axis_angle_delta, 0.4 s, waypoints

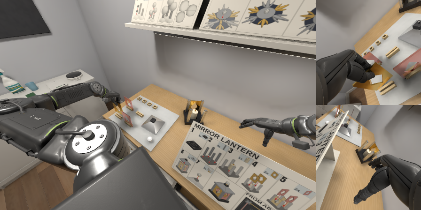R 578 0 242, 0 0 -100, 20 98 0, 81, tips 13 -10 103, 18 89 104, 3 90 105, -11 90 102, -24 88 86. L 217 659 157, 0 0 -100, -97 -25 0, 0, tips 14 -32 104, 19 -44 106, 3 -44 104, -10 -42 102, -23 -41 92. Base. Head 52 44. Camera 103 67 654, 45 57 -69, 78 -62 0

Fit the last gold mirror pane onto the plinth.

right position: 0.1 0.1 0.0; thumb: 0.0 0.0 0.0
left position: 9.5 -4.1 2.3; rotation: 0.05 -0.15 0.99 4.3; gripper: 0.0; thumb: 0.0 -1.5 -0.6; index: -0.2 1.1 -0.4; middle: 0.0 0.2 -0.1; ring: 0.0 0.2 -0.1; little: 0.0 0.0 0.0
base: 0.0 0.0 0.0
